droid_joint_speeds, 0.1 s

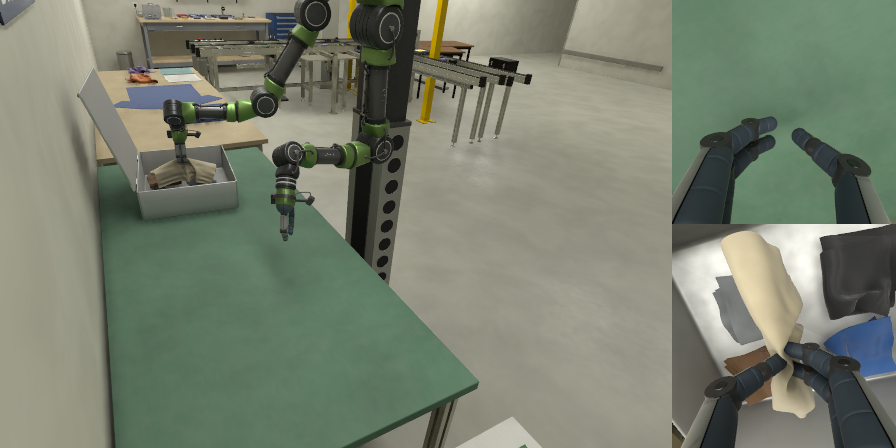R joints 11 25 67 -40 -94 -88, 593 -387 127, 0 0 -100, 26 97 0, 0, tips 0 -5 141, 12 8 145, -12 8 145. L joints 9 -11 114 -31 -76 -129, 419 332 137, 0 0 -100, 50 87 0, 16, tips 0 17 146, 12 -16 147, -12 -16 147. Torso joints 758. Base. Camera 812 1345 817, -42 -75 -51, -88 46 4

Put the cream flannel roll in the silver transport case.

[-0.01, -0.03, -0.05, 0.00, 0.05, 0.05, 1.00, 0.000, 0.000, 0.000, 0.000, 0.000, 0.000, 0.000, 0.000, 0.000, 0.00, 0.00, 0.00, 0.00, 0.00, 0.00, 0.87, 0.000, 0.000, 0.000, 0.000, 0.000, 0.000, 0.000, 0.000, 0.000, 0.000, 0.000, 0.000, 0.00]
